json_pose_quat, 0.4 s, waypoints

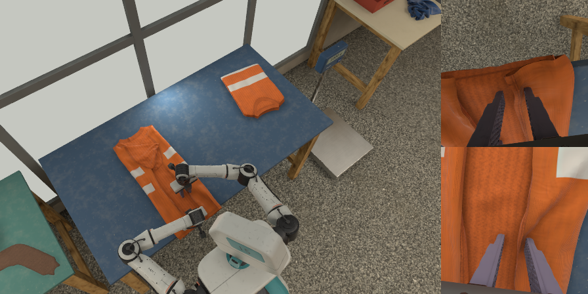R 528 -37 21, 0 0 -100, 2 -100 0, 34. L 397 32 25, 31 1 -95, -2 100 0, 33. Base. Camera -85 249 1684, 38 -31 -87, -59 -80 3
{"right": {"position": [0.528, -0.037, 0.021], "rotation": [0.001, 1.000, 0.010, -0.001], "gripper": 0.034}, "left": {"position": [0.397, 0.032, 0.025], "rotation": [0.155, -0.010, 0.988, 0.003], "gripper": 0.033}, "base": [0.000, 0.000, 0.000]}

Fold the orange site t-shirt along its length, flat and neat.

{"right": {"position": [0.528, -0.033, 0.061], "rotation": [-0.003, 1.000, 0.022, 0.005], "gripper": 0.033}, "left": {"position": [0.396, 0.028, 0.064], "rotation": [0.155, -0.014, 0.988, -0.002]}}
